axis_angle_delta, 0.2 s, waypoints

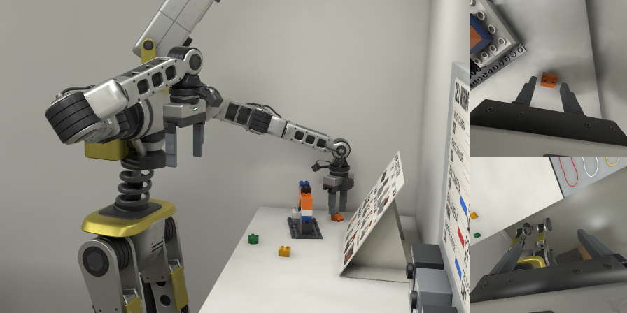R 270 -240 370, 0 0 -100, 0 -100 0, 110. L 396 599 38, -1 0 -100, 36 93 0, 47. Base. Camera 958 -1530 687, -39 89 -21, 91 41 1

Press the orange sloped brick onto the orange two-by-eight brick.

right position: 0.0 0.0 0.0
left position: 0.0 0.0 -1.3; rotation: 0.37 -0.63 -0.68 0.1
base: -0.1 0.0 0.0
